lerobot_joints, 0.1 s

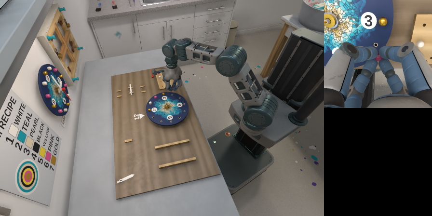R joints -29 95 36 68 1 76 86, 397 -348 104, 0 -1 -100, -89 -46 0, 10, tips 0 -14 157, 15 0 158, 0 15 157, -15 0 158. Torso joints 547. Base. Camera 786 300 839, -27 -57 -77, -87 50 -6
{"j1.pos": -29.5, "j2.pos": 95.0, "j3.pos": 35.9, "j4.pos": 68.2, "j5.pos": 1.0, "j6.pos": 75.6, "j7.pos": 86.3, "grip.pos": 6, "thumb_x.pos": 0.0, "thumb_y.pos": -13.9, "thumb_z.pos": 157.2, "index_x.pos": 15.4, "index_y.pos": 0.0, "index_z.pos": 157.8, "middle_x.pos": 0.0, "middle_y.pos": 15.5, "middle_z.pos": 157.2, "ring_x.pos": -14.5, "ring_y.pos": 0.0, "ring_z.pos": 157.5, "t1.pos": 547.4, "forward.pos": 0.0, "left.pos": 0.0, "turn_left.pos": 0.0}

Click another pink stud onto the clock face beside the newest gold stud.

{"j1.pos": -29.6, "j2.pos": 94.8, "j3.pos": 35.8, "j4.pos": 68.3, "j5.pos": 0.5, "j6.pos": 75.9, "j7.pos": 87.0, "grip.pos": 0, "thumb_x.pos": 0.0, "thumb_y.pos": -8.1, "thumb_z.pos": 154.3, "index_x.pos": 6.3, "index_y.pos": 0.0, "index_z.pos": 153.4, "middle_x.pos": 0.0, "middle_y.pos": 8.1, "middle_z.pos": 153.3, "ring_x.pos": -6.2, "ring_y.pos": 0.0, "ring_z.pos": 153.6, "t1.pos": 547.4, "forward.pos": 0.0, "left.pos": 0.0, "turn_left.pos": 0.0}
